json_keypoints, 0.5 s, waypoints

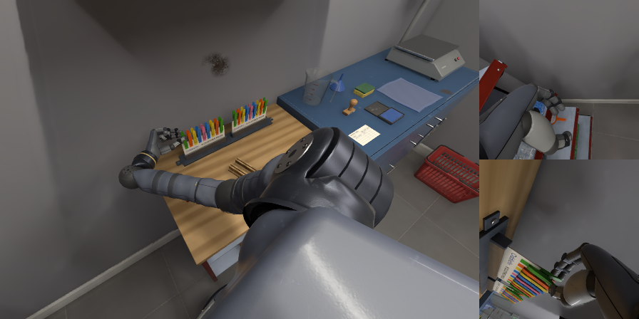R 552 -394 137, -40 -91 -5, 91 -40 -1, 13, tips 16 32 125, 24 60 126, 6 60 126, -10 43 56, -22 42 51. L 551 350 211, 0 0 -100, -98 -19 0, 36, tips 15 -21 124, 24 -72 125, 6 -73 125, -10 -40 66, -21 -39 60. Base. Head -58 52. Camera 90 -64 663, 33 -53 -79, -85 -53 0
{"right": {"points": [600.2, -284.5, 142.8, 536.6, -387.4, 137.1, 566.7, -400.7, 136.8], "thumb": [15.5, 32.1, 124.8], "index": [23.8, 59.6, 125.6], "middle": [6.4, 60.4, 126.0], "ring": [-10.4, 43.3, 55.9], "little": [-21.9, 41.7, 51.0]}, "left": {"points": [550.5, 350.1, 331.2, 523.2, 344.5, 211.1, 578.5, 355.3, 211.3], "thumb": [15.2, -21.1, 123.9], "index": [23.7, -72.4, 125.1], "middle": [6.4, -72.6, 125.1], "ring": [-9.9, -40.4, 66.1], "little": [-21.1, -39.5, 59.7]}, "base": [0.0, 0.0, 0.000], "head": [-1.015, 0.903]}

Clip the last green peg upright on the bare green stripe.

{"right": {"points": [600.4, -284.3, 137.7, 536.9, -387.3, 132.1, 567.0, -400.6, 131.8], "thumb": [15.4, 30.6, 125.0], "index": [23.8, 60.7, 125.6], "middle": [6.4, 61.5, 126.0], "ring": [-10.7, 42.9, 55.3], "little": [-21.2, 40.9, 51.3]}, "left": {"points": [550.5, 350.0, 331.2, 523.2, 344.4, 211.2, 578.4, 355.2, 211.3], "thumb": [15.3, -20.6, 123.9], "index": [23.7, -72.3, 125.0], "middle": [6.3, -72.7, 125.1], "ring": [-10.0, -40.5, 65.7], "little": [-20.7, -39.5, 59.7]}}
